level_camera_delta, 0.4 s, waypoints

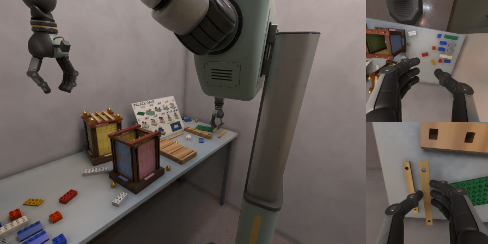R 293 542 1398, 1 100 -1, -86 1 51, 14, tips 0 -17 145, 23 14 147, 0 14 146, -23 14 147. L -378 112 567, 0 100 1, -57 0 -82, 31, tips 0 25 145, 23 -23 147, 0 -23 147, -23 -24 147. Base. Camera 604, 1 34 94, 100 -4 0

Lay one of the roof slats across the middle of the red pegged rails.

R415443400500475500486t500506498i500497499m500499500r500497499 L500500499500500500499t500501500i500501500m500501500r500500500 B500500500
